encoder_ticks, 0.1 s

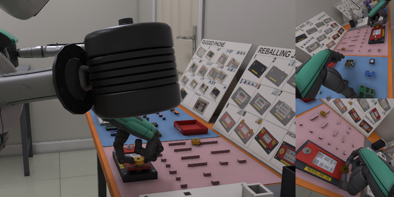R joints 123 36 -102 136 59 -88 107, 435 -33 30, -1 1 -100, 100 -6 -1, 10, tips 16 29 106, 18 64 108, 6 45 62, -10 42 56, -22 42 51. L joints 114 97 -92 111 132 -60 -44, 478 320 89, 0 -30 -96, -63 75 -23, 96, tips 15 12 123, 21 -106 124, 4 -106 125, -13 -107 122, -28 -104 102. Torso joints 99. Base. Camera 276 -734 335, 24 95 -21, 97 -25 0
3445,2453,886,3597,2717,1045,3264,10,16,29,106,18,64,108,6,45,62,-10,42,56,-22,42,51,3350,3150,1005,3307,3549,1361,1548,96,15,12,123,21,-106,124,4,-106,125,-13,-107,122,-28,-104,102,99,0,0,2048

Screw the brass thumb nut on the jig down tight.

3457,2321,890,3508,2840,887,3551,0,19,35,104,19,57,105,6,45,62,-11,42,57,-22,42,51,3350,3151,1005,3307,3551,1360,1546,96,15,12,123,21,-106,124,4,-106,125,-13,-107,122,-28,-104,102,99,0,0,2048
